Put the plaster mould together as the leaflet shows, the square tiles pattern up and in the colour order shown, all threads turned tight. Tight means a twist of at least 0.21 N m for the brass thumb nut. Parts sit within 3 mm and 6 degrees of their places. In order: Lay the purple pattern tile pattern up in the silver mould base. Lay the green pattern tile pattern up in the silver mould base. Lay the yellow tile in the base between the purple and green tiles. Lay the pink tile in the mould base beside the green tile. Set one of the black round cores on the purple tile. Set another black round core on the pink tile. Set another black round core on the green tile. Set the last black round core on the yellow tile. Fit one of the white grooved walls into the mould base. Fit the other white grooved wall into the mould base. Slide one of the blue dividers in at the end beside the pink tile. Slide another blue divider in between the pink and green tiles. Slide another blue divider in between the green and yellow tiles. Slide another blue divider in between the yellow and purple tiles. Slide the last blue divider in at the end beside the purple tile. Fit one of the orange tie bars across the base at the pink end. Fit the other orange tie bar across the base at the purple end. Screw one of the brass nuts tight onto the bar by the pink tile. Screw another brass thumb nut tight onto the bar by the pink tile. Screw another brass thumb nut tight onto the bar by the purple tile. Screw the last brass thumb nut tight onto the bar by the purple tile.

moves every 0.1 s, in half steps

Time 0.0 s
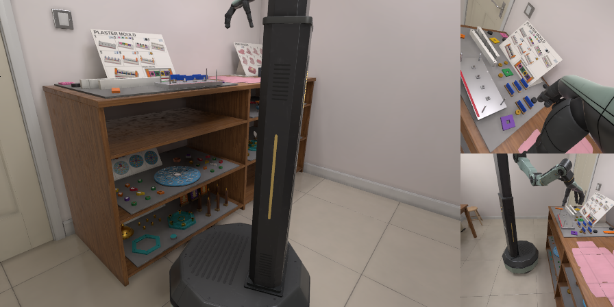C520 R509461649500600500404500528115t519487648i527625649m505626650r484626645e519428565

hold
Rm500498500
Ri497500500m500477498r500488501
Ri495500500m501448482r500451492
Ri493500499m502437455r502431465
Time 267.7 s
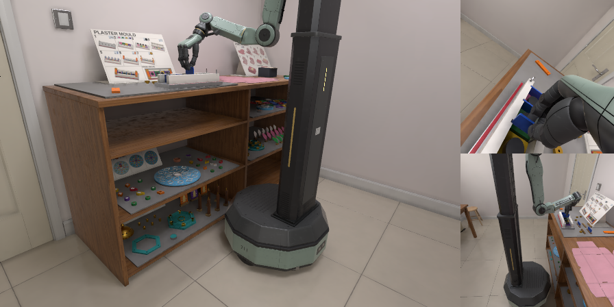C520 R446515608496600496429494430000t520547648i531565650m508565650r487552568e543477601

R500508500
R500518500
R500522500
R500522500
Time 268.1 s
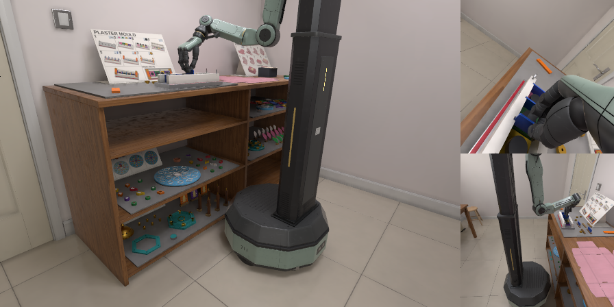C520 R446518608496600496429494430000t520547648i531565650m508565650r487552568e544477601

R500520500
R500520500
R500516500
R500508500
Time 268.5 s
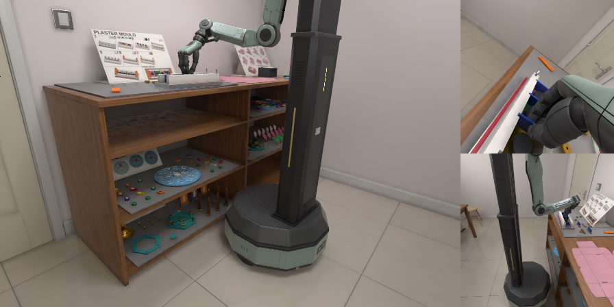C520 R446522608496600496429494430000t520547648i531565650m508565650r487552568e544477600

hold
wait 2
Rt500505499i500497499m500498499
Rt501500500i500499500m500499500
Rt500499500i500501500m500501500
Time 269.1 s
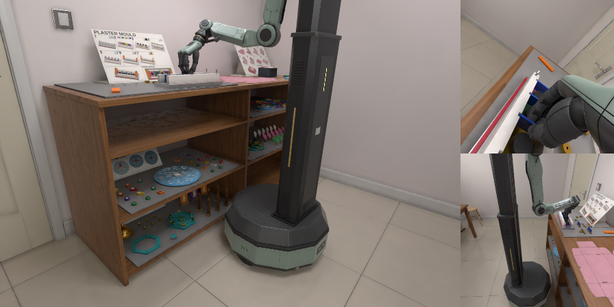C520 R446522608496600496429494430001t519546649i531566650m508566650r487552568e545477600

hold
Rt500500499i500501500m500501500
Rt500499500i500502500m500502500
Rt500495500i500505500m500505500r500500501
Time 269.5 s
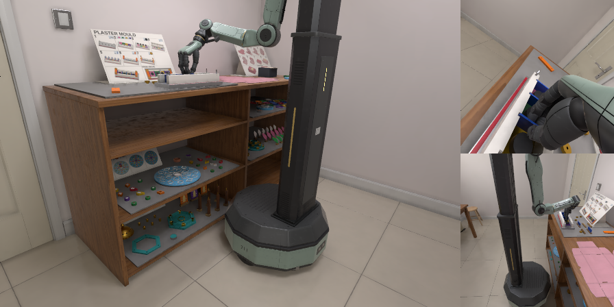C520 R446522608496600496429494430004t520544648i531567650m508567650r487552568e545477600

Rt500492500i500508500m500508500r500498505
Ri500507500r500499506
Rm500504500r500499506
Rr500499506
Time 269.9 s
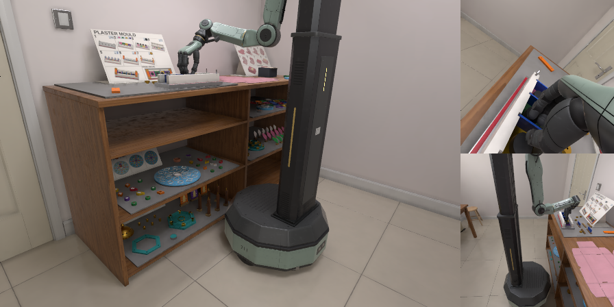C520 R446522608496600496429494430019t519537648i531575650m508575650r487551574e545477600

Rr500498505
Rr500498504
Rr500499502
R500492500
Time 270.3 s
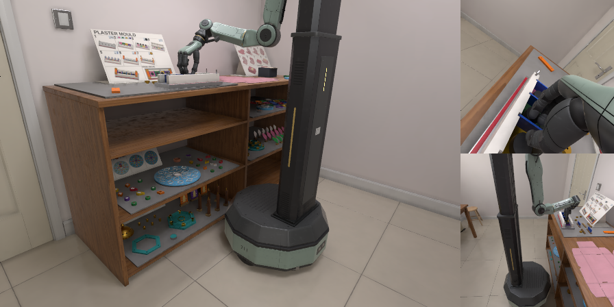C520 R446522608496600496429494430020t520537648i531576650m508576650r487548579e545477600

R500482500
R501468503
R499454506500504500500
R496460514500514500500
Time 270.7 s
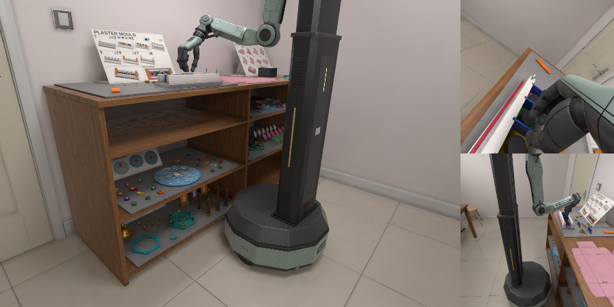C520 R446515609495600496428494431020t520537648i531576650m508576650r487548579e544477601

R496480523501526498500
R494496529501534498500
R495502532500536500500
R495506532501538498500
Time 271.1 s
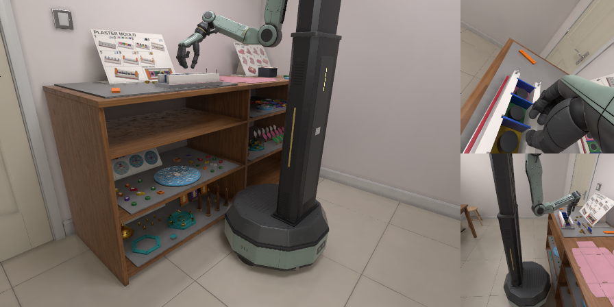C520 R445513615495600497414494450020t520537648i531576650m508576650r487548579e547477600

R493506531501538498500
R493506531503536499500
R493506531503536499500
R493506531501536498500
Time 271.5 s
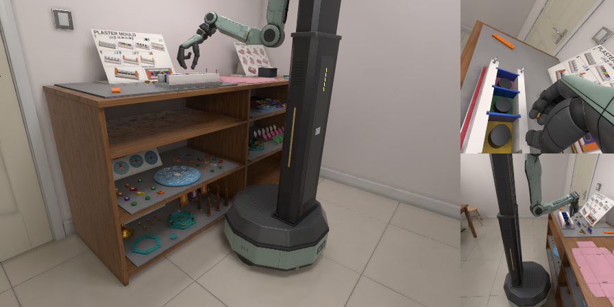C520 R443514622496600499403496477020t520537648i531576650m508576650r487548579e549477598

R495506532501536498500
R494506534501536498500
R492506533503538499500
R492506533503538499500
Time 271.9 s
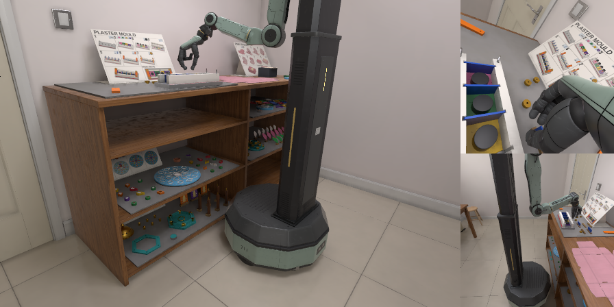C520 R442516629497600500400497505020t520537648i531576650m508576650r487548579e550477598

R493506531501536498500
R493506531500536500500
R493506531500536500500
R494506534501536498500
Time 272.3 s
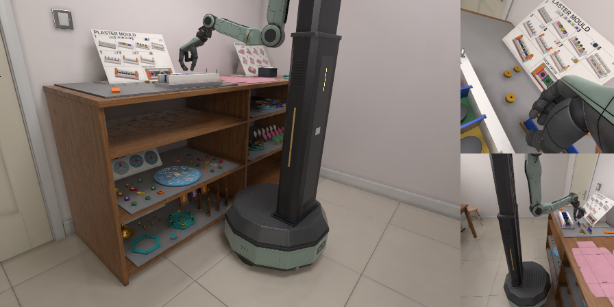C520 R441517637498600500406498533020t520537648i531576650m508576650r487548579e549477598

R492506533501536498500
R493506531501534498500
R494504526501530498500
R496502523501526498500
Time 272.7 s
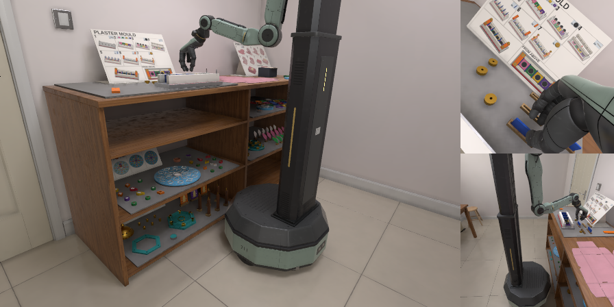C520 R439518643499600500417500556020t520537648i531576650m508576650r487548579e546477599

R497502517500520500500
R499502509500512500500
hold
R499500502
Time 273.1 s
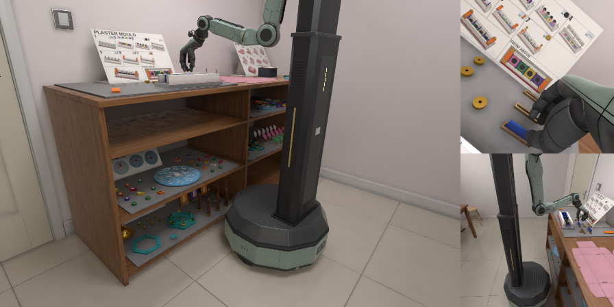C520 R439519646500600500423500564020t520537648i531576650m508576650r487548579e544477600

hold
R500500500
R501504498
R499512497
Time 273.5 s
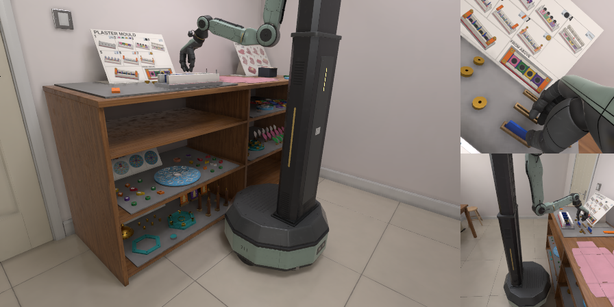C520 R439519646500600500423500564020t520537648i531576650m508576650r487548579e544477600

R500520496
R500524496
R499524497
R501524498
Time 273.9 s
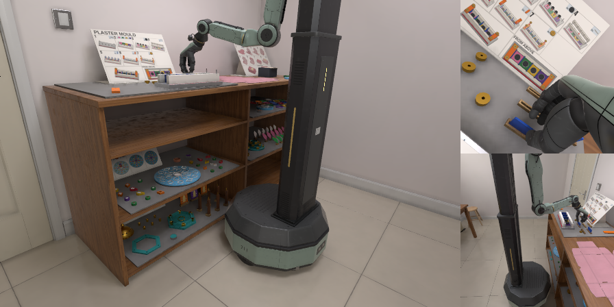C520 R439524645500600500423500564020t520537648i531576650m508576650r487548579e545477599

R501520498
R501516498
R500508500
hold
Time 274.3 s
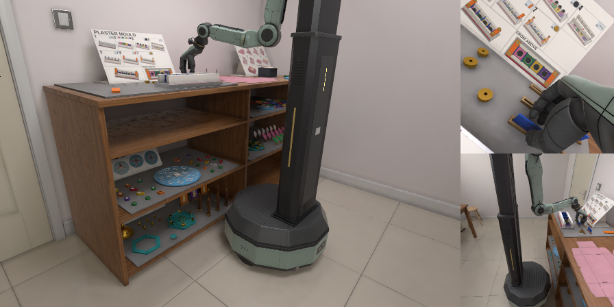C520 R439527645500600500423500564020t520537648i531576650m508576650r487548579e545477599

R500500500
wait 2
Rt500502500i500496500m500496500
Rt500504500i500495500m500495500
Ri500495500m500495500
Rt500503501i500494500m500495500
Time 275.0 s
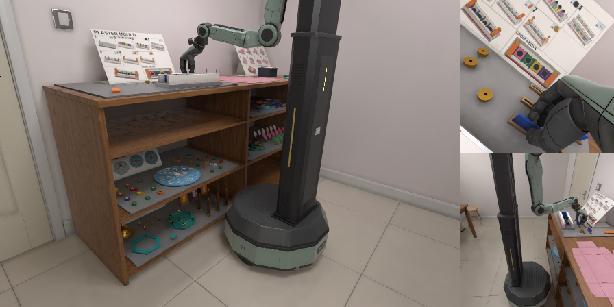C520 R439527645500600500423500564012t520540648i531571650m508571650r487548579e545477599

Rt500503501i500494500m500495500
Rt500504500i500494500m500494500
Rt500506500i500494500m500494500
Rt500506500
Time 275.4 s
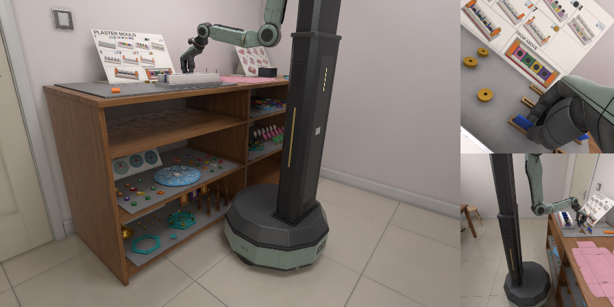C520 R439527645500600500423500564002t520543649i531564651m508564650r487548579e545477599

Rt500503499i499498499m500499499
R500502500t500507497i499497498m500498498r500500498
Rt501511496i498495497m500496497r500500496
hold
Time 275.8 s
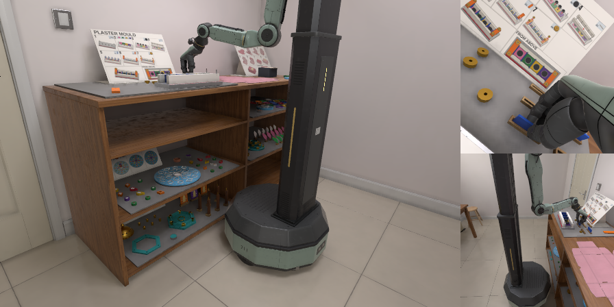C520 R439528645500600500423500564000t520545649i531564650m508564650r487548577e545477599

Ri499493498m499495498r500500496
R500492500t501510497r500500497
R500478500r500500497
R500460500i498494498r500501497
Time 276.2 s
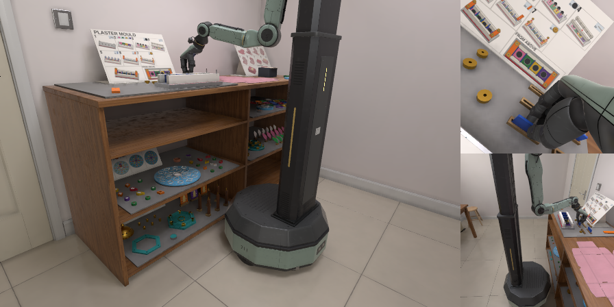C520 R439525645500600500423500564000t520545649i532563650m508564650r487548573e545477599

R501440498
R505432491501486498500r500501497
R514442480501466498500
R522458471500452500500r500501498
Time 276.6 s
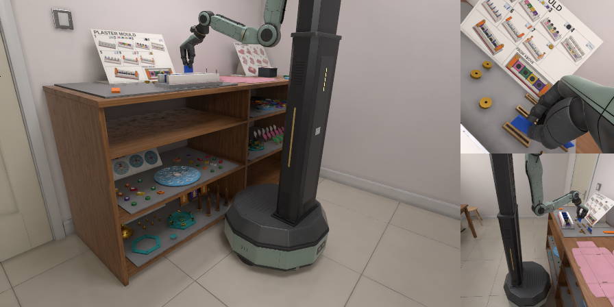C520 R440512643500600501416500554000t520545649i531563650m508564650r487550569e546477599

R526472469499446502500
R526482469499446502500r500502498
R524488468500446500500
R524492468500446500500
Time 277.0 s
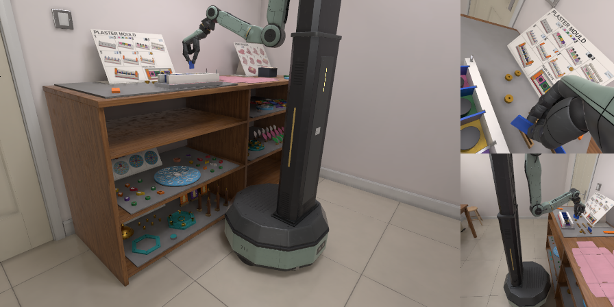C520 R446507635499600501401499516000t520545649i531563650m508564650r487552567e550477598

R524496468499446502500
R524498468497446501500
R524502468497446501500
R524506468497444501500
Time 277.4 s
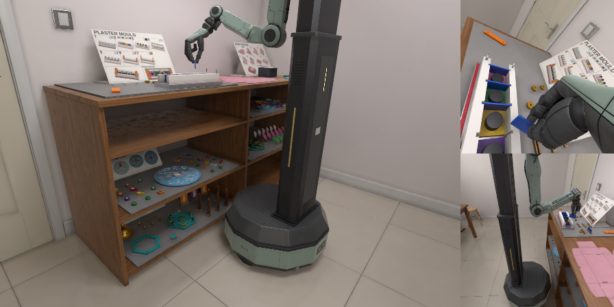C520 R451507628497600500403497475000t520545649i531563650m508564650r487552567e551477598

R524510468498444499500
R522512471498450499500
R518514473498456499500
R515512479498464499500
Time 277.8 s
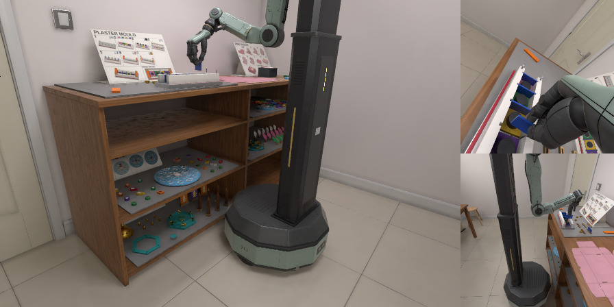C520 R455509621497600499420497441000t520545649i531563650m508564650r487552567e548477600

R512510484498474499500
R508506491498484499500
R502502497498492499500
R500500500
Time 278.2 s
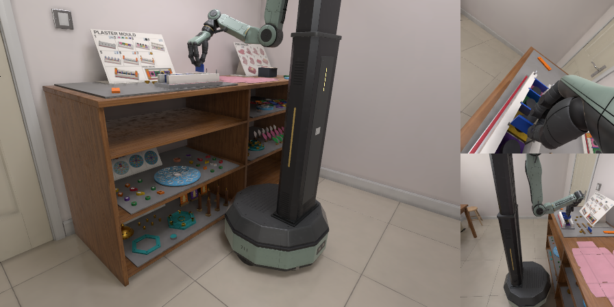C520 R457510619497600498429497430000t520545649i531563650m508564650r487552567e547477601

hold
hold
R500502500498500499500
R500502500497498498500
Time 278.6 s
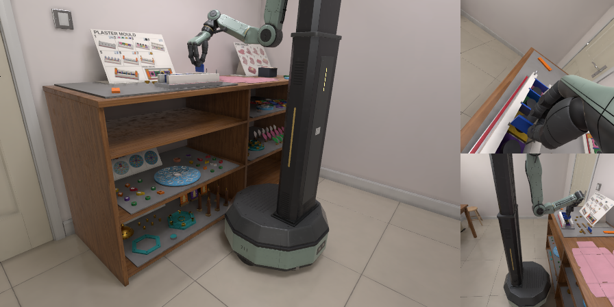C520 R457511619498600497429496430000t520545649i531563650m508564650r487552567e546477601

R499502502497498498500
R499502502497498498500
R499502502495498497500
R499502502
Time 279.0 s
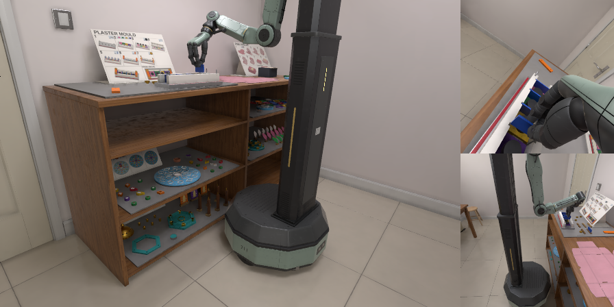C520 R457511619500600494430495429000t520545649i531563650m508564650r487552567e545477602

R500502500497498498500
R500504500495498497500
R499506502
R500508500
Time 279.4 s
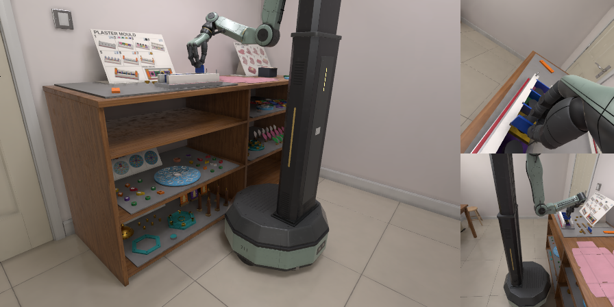C520 R457512619501600491431495428000t520545649i531563650m508564650r487552567e543476603

R500508500
R500506500
R500506500
R500506500
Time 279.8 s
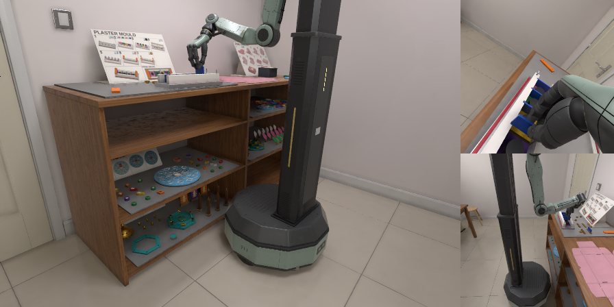C520 R457514619501600491430495428000t520545649i531563650m508563650r487552567e544477603

hold
hold
hold
R500510500
R500520500
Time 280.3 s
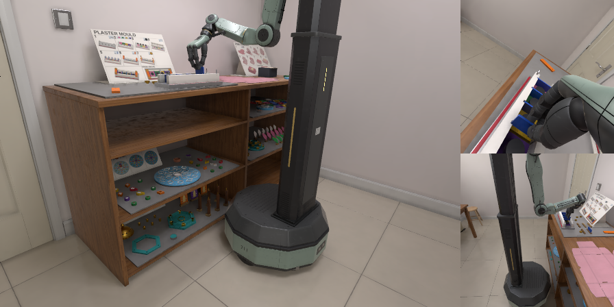C520 R457515619501600491430495428000t520545649i531563650m508563650r487552567e544477603

R500524500
R500522500
R500522500
R501522498
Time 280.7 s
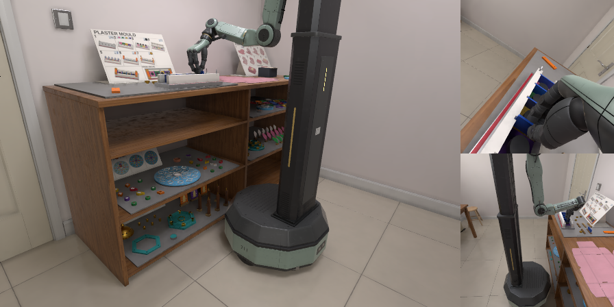C520 R457520619502600491430495428000t520545649i531563650m508563650r487552567e544477603

R500516500
R500508500
hold
hold
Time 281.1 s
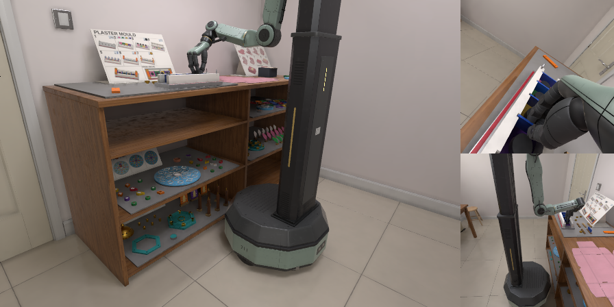C520 R457522619501600491430495428000t520545649i531563650m508563650r487552567e545477602

R500502500t501505499i499497499m500498499
Rt501500500i500499500m500499500
Rt500499500i500501500m500501500
hold
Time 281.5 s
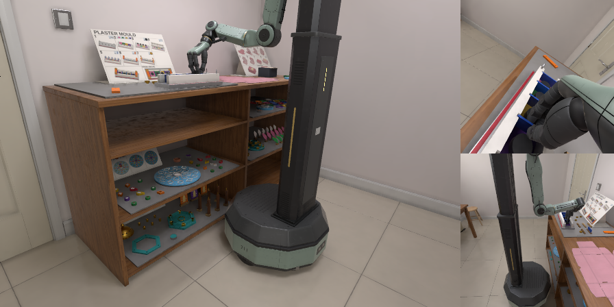C520 R457522619501600491430495428002t520543649i531564651m508564650r487552567e545477602

Rt500499500i500501500m500501500
Ri500501500m500502500
Rt500494500i500507500m500506500r500500501
Rt499490500i500510499m500509500r500498505
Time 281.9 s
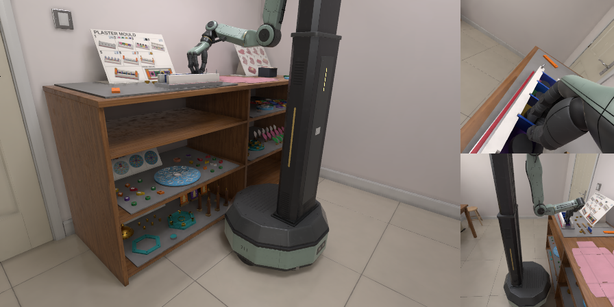C520 R457522619501600491430495428006t520542649i531567651m508567650r487552567e545477602

Rt499488500i500510500m500509500r500499506
Rt499490500i500505500r500499506
Rr500499506
Rr500499505
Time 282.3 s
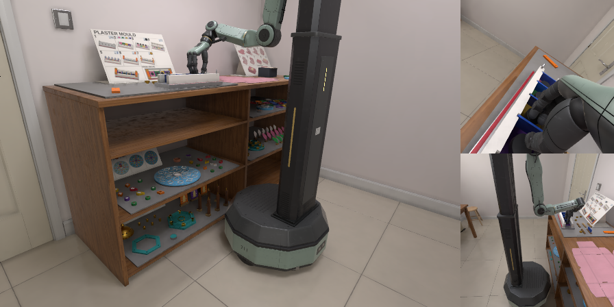C520 R457522619501600491430495428025t519532648i531576650m508576650r487550575e545477602

R502500501r500499504
hold
R500492500t501500500
R500480500r500499501
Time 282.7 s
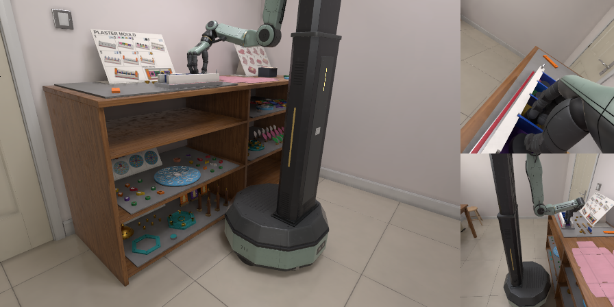C520 R457522619501600491430495428027t519530649i531576650m508576650r487549579e545477602

R498466503500504500500t500504500
R497454512500510500500t500505500
R496460530502522501500t500505500
R492482553502538501500
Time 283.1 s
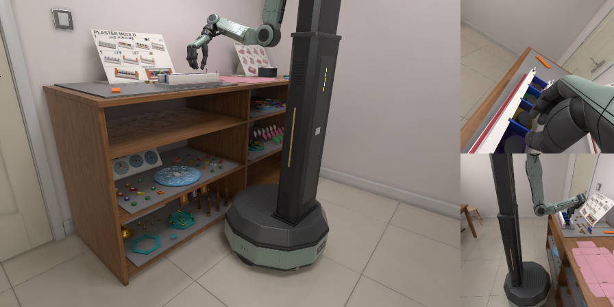C520 R456513622500600492424495435022t520535649i531576650m508576650r487548580e545477603

R489500566503548499500
R488506572503552499500
R487508573504554500500
R487510573504554500500
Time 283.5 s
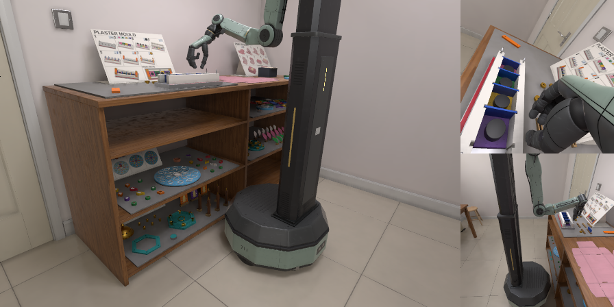C520 R454514638498600494405496469021t520536648i531576650m508576650r487548580e547477602

R488510572505554499500
R488508572505554499500
R488508572505554499500
R487508573504554498500
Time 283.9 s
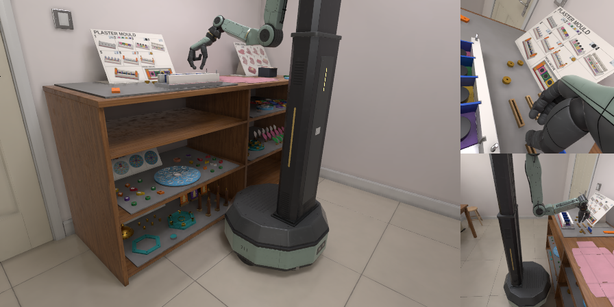C520 R451516654498600497400498509021t520536648i531576650m508576650r487548580e547477603

R485508572504554498500
R485508572505552499500
R486510566505550499500
R488508560504544498500
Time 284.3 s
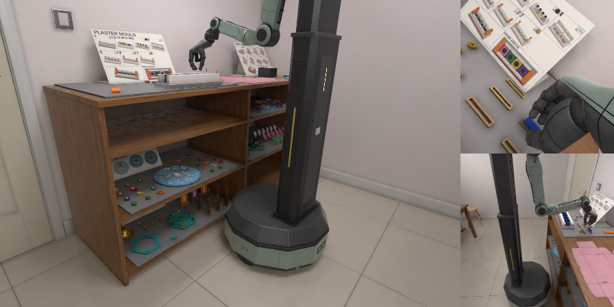C520 R449518670499600499412499547021t520536648i531576650m508576650r487548580e543476606

R490506548504536498500
R493504535504526498500
R495502520503516499500
hold
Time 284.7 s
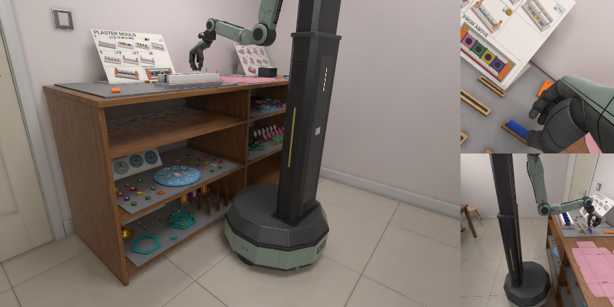C520 R447519678500600500424500565021t520536648i531576650m508576650r487548580e539475609

hold
hold
R500508500
R499516497
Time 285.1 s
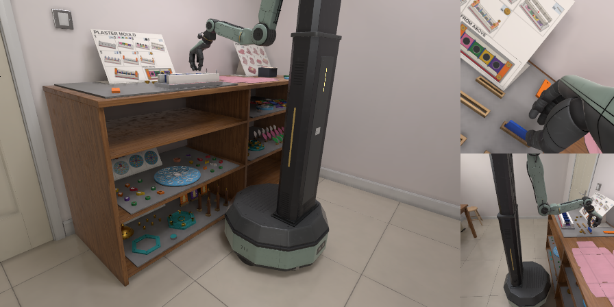C520 R447520678500600501424499565021t520536648i531576650m508576650r487548580e539475608

R500524496
R500526496
R500524496
R501520498
